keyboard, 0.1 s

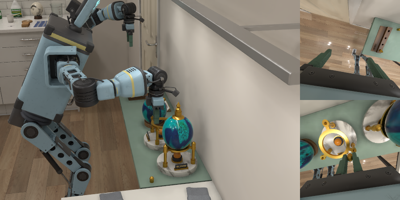R 21 751 1464, -1 100 0, 16 0 -99, 16. L -132 616 2270, 0 100 0, 17 0 -99, 110. Base. Camera 1694, 0 41 91, 100 1 0

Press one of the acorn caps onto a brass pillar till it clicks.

R> f1 s1 x16
